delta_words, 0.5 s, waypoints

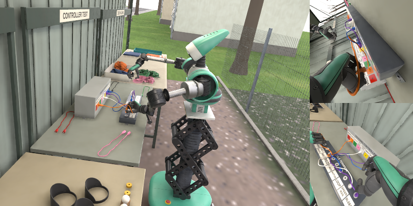R -103 611 2057, 14 96 -25, -88 1 -47, 16, tips 17 25 107, 17 68 108, 6 44 75, -10 41 66, -21 39 60. L -123 737 1673, -96 28 -4, 6 6 -100, 1, tips 18 -35 106, 19 -58 108, 7 -45 63, -10 -42 56, -22 -41 51. Base. Camera 1646, 5 36 93, 99 -13 0

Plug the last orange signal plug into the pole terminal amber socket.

R right 0 close 1t499500500i500500500m500500501r500500500l500500499 L down 9 away 1 tipaway 0 close 1t503476484i505524483m500500500r499500500l500500500 B500500500
